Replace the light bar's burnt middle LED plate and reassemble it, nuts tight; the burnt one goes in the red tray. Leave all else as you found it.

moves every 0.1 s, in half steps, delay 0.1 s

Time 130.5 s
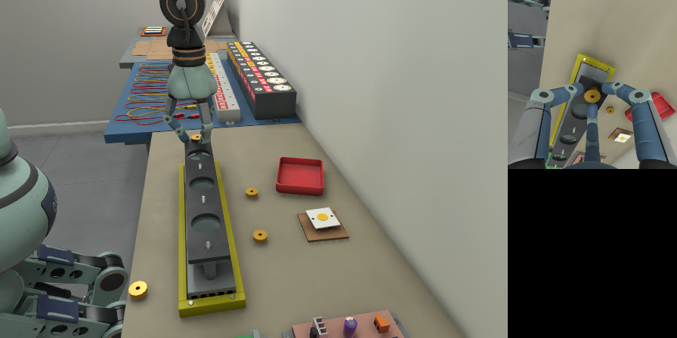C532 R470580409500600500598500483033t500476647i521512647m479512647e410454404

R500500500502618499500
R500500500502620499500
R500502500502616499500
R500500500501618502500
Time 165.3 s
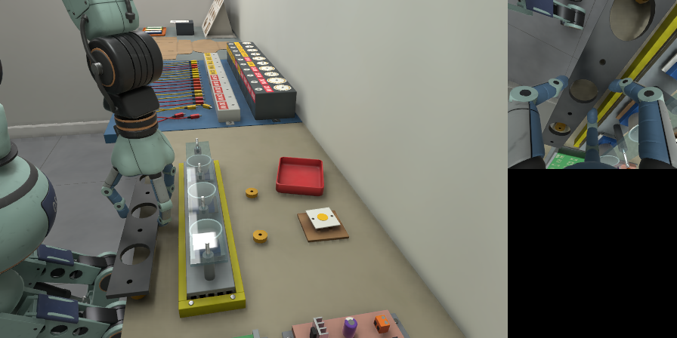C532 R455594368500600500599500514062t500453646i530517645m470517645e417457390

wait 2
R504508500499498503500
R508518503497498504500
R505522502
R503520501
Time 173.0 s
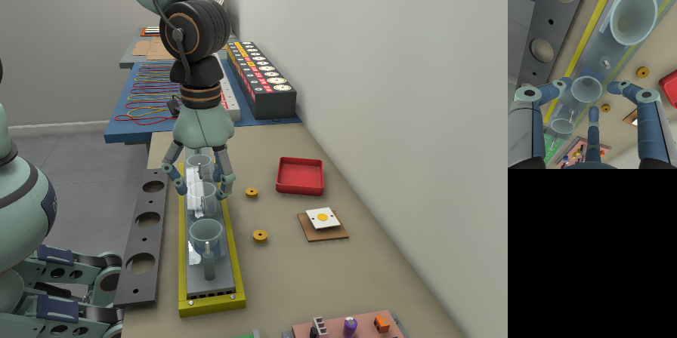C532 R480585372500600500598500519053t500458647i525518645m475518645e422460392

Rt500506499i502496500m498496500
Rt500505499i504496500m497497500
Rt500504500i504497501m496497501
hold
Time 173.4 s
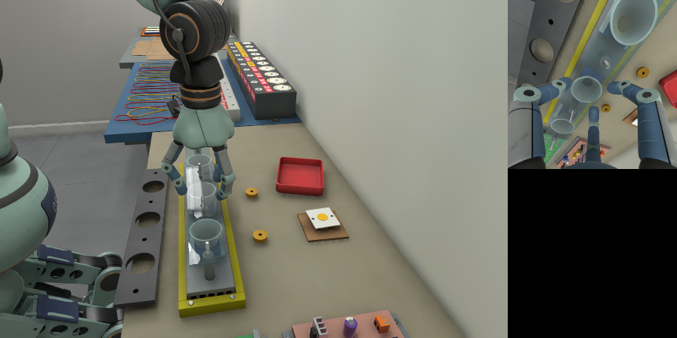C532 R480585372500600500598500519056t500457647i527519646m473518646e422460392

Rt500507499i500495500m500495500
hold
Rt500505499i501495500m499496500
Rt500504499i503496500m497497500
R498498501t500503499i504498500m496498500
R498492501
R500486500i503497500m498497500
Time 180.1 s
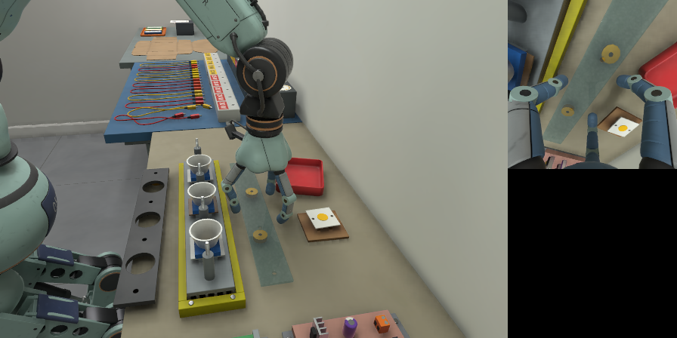C532 R503596377500600501598500519082t500451647i542525647m458525647e440475391

R497428499
R490420498
R475420495
R455430491t500505500i496497500m504497500
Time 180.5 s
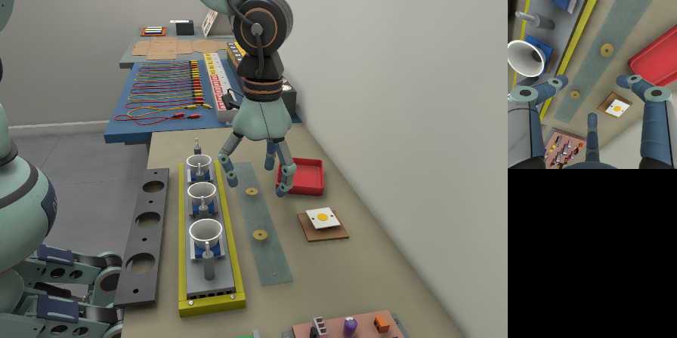C532 R501579376500600500598500519082t500451647i542525647m458525647e431467392

R430458486
R415482483t500505500i496497500m504497500
R418500486t500505500i495497500m504498500
R431510488501502502500t500505500m505498500
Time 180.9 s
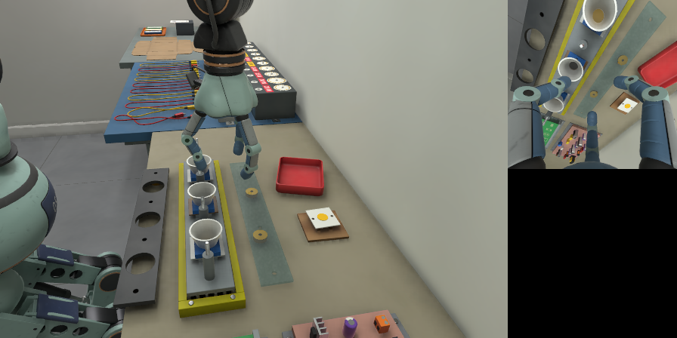C532 R484573373500600500598500519071t500457647i538521647m462522647e418458393

R451512492t500505499i495497499m505497499
R472510494t500502500i498499500m502499500
R487506497
hold
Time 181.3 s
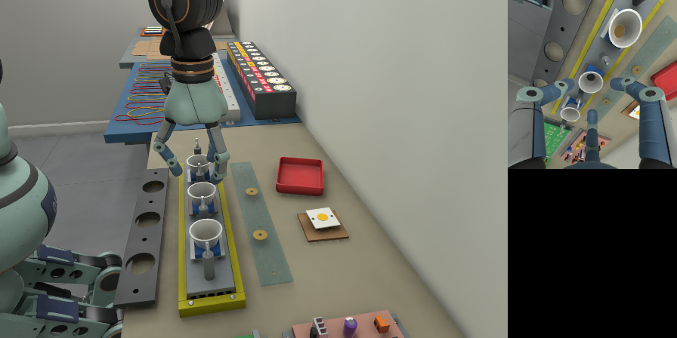C532 R477575372500600500598500518063t500461647i534519647m465520647e415456393

R500500500
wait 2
R499512498
R501524497499500498500
R501532497
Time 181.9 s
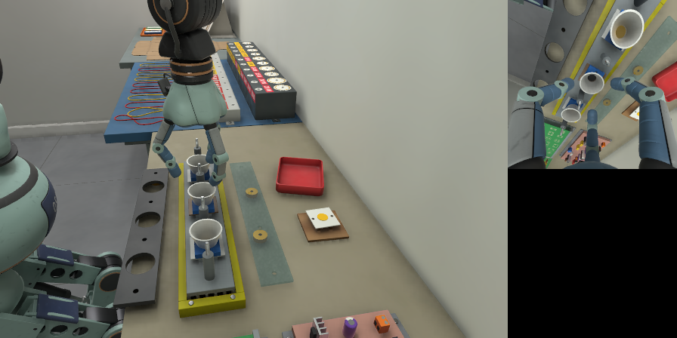C532 R477577371500600500598500518063t500461647i534520647m465520647e416457393

R500536500
R500532500
R500524500
R500516500
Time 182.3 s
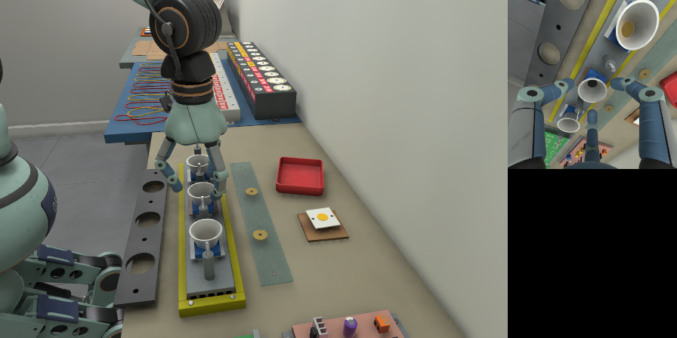C532 R477584371500600500598500518063t500461647i534520647m465520647e419459392

R500510500
R500504500
hold
Rt500506500i495497500m504497500
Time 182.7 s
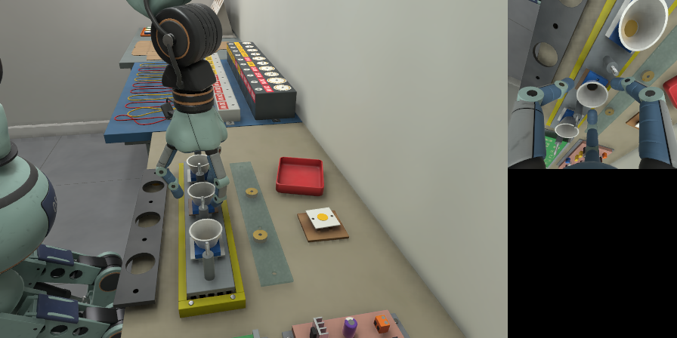C532 R477586371500600500598500518063t500461647i534520647m465520647e421459392

hold
Rt500506500i495497500m505498500
Rt500506500i495497500m505498500
Rt500506500i495497500m505498500
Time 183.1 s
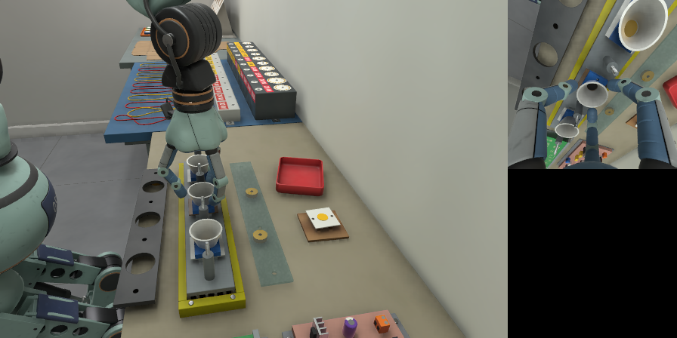C532 R477586371500600500598500518050t500468647i529516647m470517647e421459392

Rt500506500i495497500m504497500
Rt500501500i498499500m504497500
Rt500504499i496498499m504498499
Rt500507497i491495496m508496497
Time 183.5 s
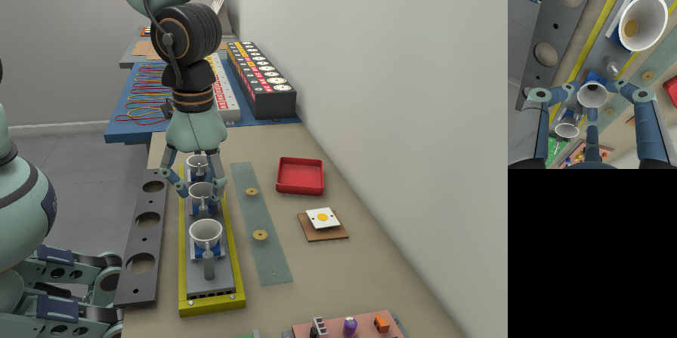C532 R477586371500600500598500518045t500471647i527515647m473516647e421459392

Rt500511496i487493495m512494496
hold
Rt500509497m511493496
Ri489493496
hold
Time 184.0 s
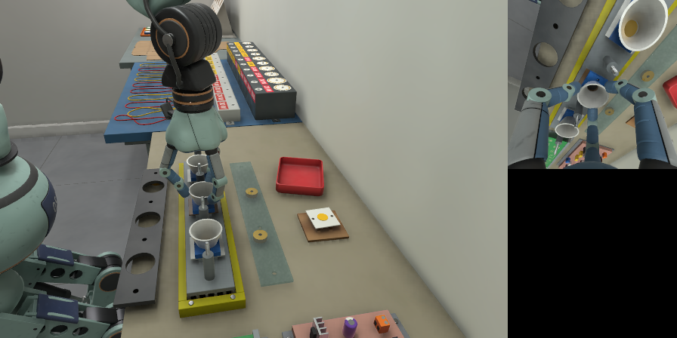C532 R477586371500600500598500518043t500472646i525515646m473516647e421459392

hold
R500492500
R500480500
R500460500
R500444500
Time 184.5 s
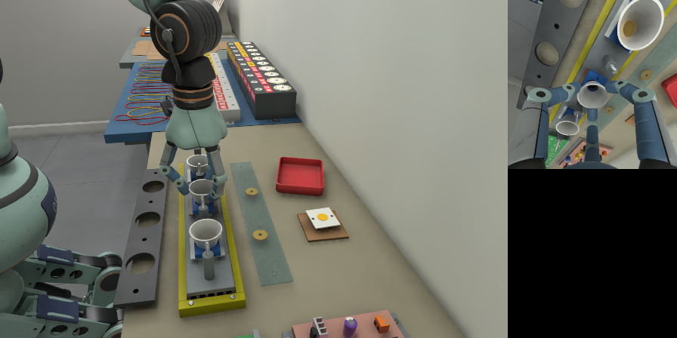C532 R477583371500600500598500518043t500472646i525515646m473516647e418458392

R498432501
R499430503
R497450513
R497476529
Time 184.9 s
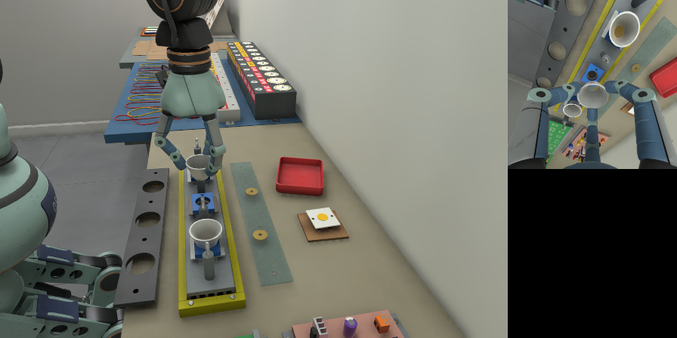C532 R477569372501600500598499518043t500472646i525515646m473516647e410454395

R497492555
R496498576
R495500590
R493500600
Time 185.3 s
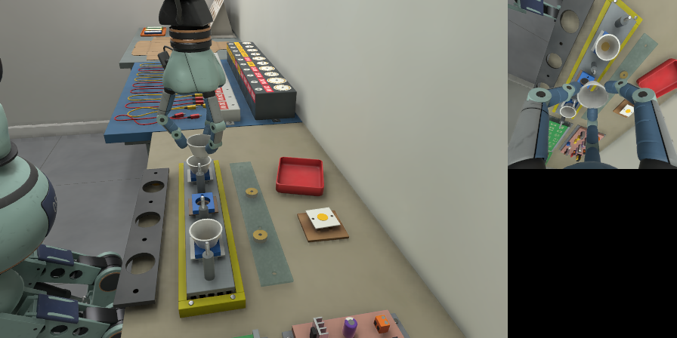C532 R476567385500600499598500518043t500472646i525515646m473516647e406452399

R492500603
R492500603
R493500605
R493504600
